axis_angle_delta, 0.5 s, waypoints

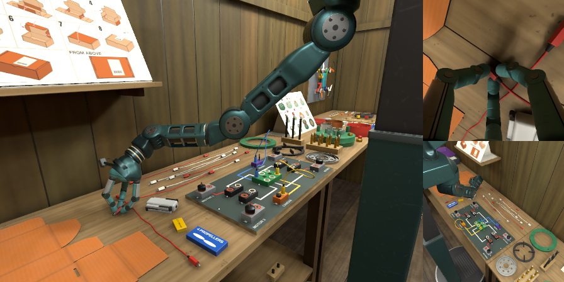R 484 449 18, 1 33 -94, -2 -94 -33, 11, tips 0 -14 151, 11 7 152, -12 7 152. Base. Camera -172 689 396, 69 -68 -27, -71 -71 -3

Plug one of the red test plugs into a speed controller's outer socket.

position: -0.1 0.0 3.1; rotation: -0.81 0.57 0.13 0.3; gripper: 0.0; thumb: 0.0 0.9 -0.4; index: -1.3 -0.8 -0.8; middle: 1.5 -0.9 -0.8
base: 0.0 0.0 0.0
